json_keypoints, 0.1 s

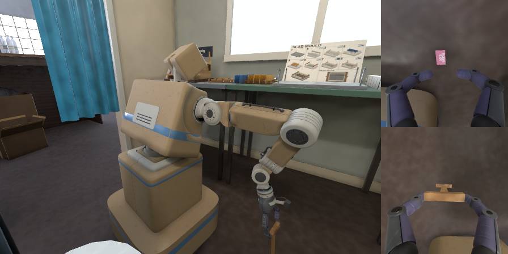R 165 -542 280, 0 -34 -94, -100 1 0, 73, tips 0 -46 146, 0 44 146. L 261 404 111, -2 0 -100, 99 13 -2, 44, tips 0 31 130, 0 -30 131. Base. Camera -441 -682 897, 66 68 -32, 71 -70 -1
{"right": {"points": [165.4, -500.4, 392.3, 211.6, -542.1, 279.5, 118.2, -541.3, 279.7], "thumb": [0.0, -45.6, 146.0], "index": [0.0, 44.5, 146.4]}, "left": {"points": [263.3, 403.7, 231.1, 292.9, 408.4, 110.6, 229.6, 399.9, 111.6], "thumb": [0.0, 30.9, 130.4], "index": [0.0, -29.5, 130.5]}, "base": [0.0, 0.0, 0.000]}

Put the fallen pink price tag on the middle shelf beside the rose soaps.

{"right": {"points": [165.3, -500.4, 392.4, 204.1, -542.0, 279.6, 125.6, -541.4, 279.8], "thumb": [0.0, -20.9, 142.2], "index": [0.0, 8.5, 138.5]}, "left": {"points": [245.5, 406.8, 188.1, 276.9, 411.3, 67.9, 212.6, 402.0, 68.4], "thumb": [0.0, 31.0, 130.4], "index": [0.0, -30.4, 130.7]}, "base": [0.1, -0.1, 0.000]}
